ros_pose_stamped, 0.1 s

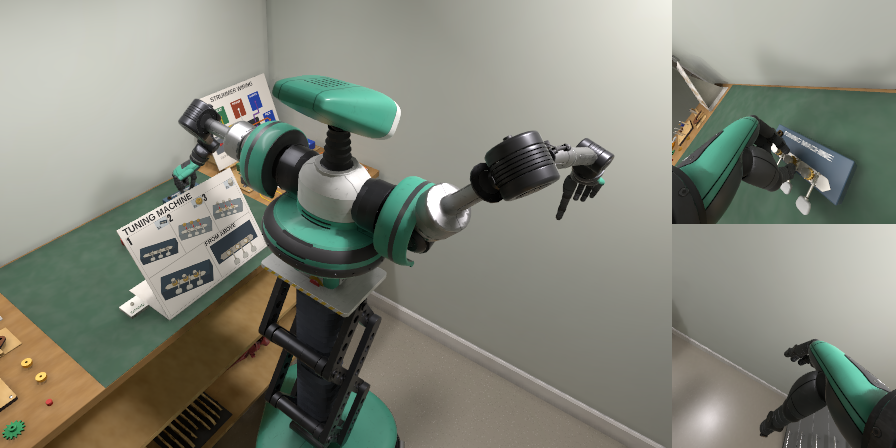R 391 -450 419, 0 0 -100, 100 0 0, 96, tips 15 -12 123, 21 106 124, 4 106 125, -13 107 122, -28 104 102. L 116 775 59, -1 0 -100, 84 -55 -1, 7, tips 15 -32 124, 17 -63 126, 7 -45 63, -10 -41 57, -22 -41 52. Base. Camera -746 -526 1092, 64 44 -62, 60 -80 5
right_pose: {position: {x: 0.3909, y: -0.4498, z: 0.4186}, orientation: {x: -0.707, y: -0.707, z: 0.001, w: 0.001}}
right_gripper: {position: 0.0960}
right_thumb: {thumb_x: 0.0149, thumb_y: -0.0120, thumb_z: 0.1231}
right_index: {index_x: 0.0211, index_y: 0.1056, index_z: 0.1242}
right_middle: {middle_x: 0.0039, middle_y: 0.1063, middle_z: 0.1253}
right_ring: {ring_x: -0.0125, ring_y: 0.1067, ring_z: 0.1216}
right_little: {little_x: -0.0282, little_y: 0.1044, little_z: 0.1022}
left_pose: {position: {x: 0.1156, y: 0.7751, z: 0.0588}, orientation: {x: -0.880, y: -0.475, z: 0.002, w: 0.002}}
left_gripper: {position: 0.0074}
left_thumb: {thumb_x: 0.0151, thumb_y: -0.0317, thumb_z: 0.1239}
left_index: {index_x: 0.0169, index_y: -0.0630, index_z: 0.1260}
left_middle: {middle_x: 0.0068, middle_y: -0.0451, middle_z: 0.0629}
left_ring: {ring_x: -0.0100, ring_y: -0.0408, ring_z: 0.0573}
left_little: {little_x: -0.0222, little_y: -0.0408, little_z: 0.0521}
base: {forward: 0.0000, left: 0.0000, turn_left: 0.000}

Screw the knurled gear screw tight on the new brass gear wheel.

right_pose: {position: {x: 0.3910, y: -0.4501, z: 0.4185}, orientation: {x: -0.707, y: -0.707, z: 0.001, w: 0.001}}
left_pose: {position: {x: 0.1159, y: 0.7728, z: 0.0577}, orientation: {x: -0.785, y: -0.619, z: 0.004, w: 0.003}}
left_gripper: {position: 0.0071}
left_thumb: {thumb_x: 0.0153, thumb_y: -0.0312, thumb_z: 0.1239}
left_index: {index_x: 0.0165, index_y: -0.0636, index_z: 0.1260}
left_middle: {middle_x: 0.0068, middle_y: -0.0445, middle_z: 0.0692}
left_ring: {ring_x: -0.0100, ring_y: -0.0408, ring_z: 0.0612}
left_little: {little_x: -0.0211, little_y: -0.0393, little_z: 0.0542}
base: {forward: -0.0001, left: 0.0000, turn_left: 0.000}
